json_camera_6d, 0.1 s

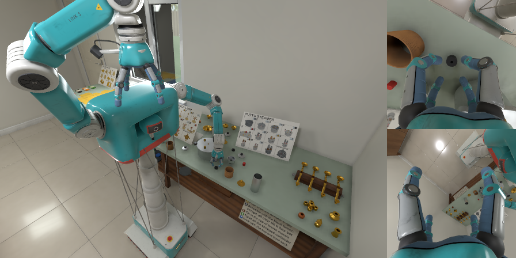R -138 -96 481, 0 83 55, 62 -44 66, 126, tips 0 -73 123, 72 0 123, 0 72 123, -72 0 123. L 167 245 1283, 1 84 55, -86 28 -42, 51, tips 0 32 123, 32 0 123, 0 -32 123, -32 0 123. Base. Camera 970, 0 -84 -55
{"right": {"position": [-0.138, -0.096, 0.481], "rotation": [-0.788, -0.337, 0.514, 0.615, -0.436, 0.657], "gripper": 0.126, "thumb": [0.000, -0.073, 0.123], "index": [0.072, 0.000, 0.123], "middle": [0.000, 0.072, 0.123], "ring": [-0.072, 0.000, 0.123]}, "left": {"position": [0.167, 0.245, 1.283], "rotation": [0.510, 0.467, -0.723, -0.860, 0.284, -0.424], "gripper": 0.051, "thumb": [0.000, 0.032, 0.123], "index": [0.032, 0.000, 0.123], "middle": [0.000, -0.032, 0.123], "ring": [-0.032, 0.000, 0.123]}, "base": [0.000, 0.000, 0.000]}

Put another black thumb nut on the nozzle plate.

{"right": {"position": [-0.138, -0.096, 0.481], "rotation": [-0.788, -0.337, 0.515, 0.615, -0.436, 0.657], "gripper": 0.126, "thumb": [0.000, -0.073, 0.123], "index": [0.072, 0.000, 0.123], "middle": [0.000, 0.072, 0.123], "ring": [-0.072, 0.000, 0.123]}, "left": {"position": [0.167, 0.246, 1.284], "rotation": [0.510, 0.467, -0.723, -0.860, 0.283, -0.424], "gripper": 0.050, "thumb": [0.000, 0.031, 0.123], "index": [0.031, 0.000, 0.123], "middle": [0.000, -0.031, 0.123], "ring": [-0.031, 0.000, 0.123]}, "base": [0.000, 0.000, 0.000]}
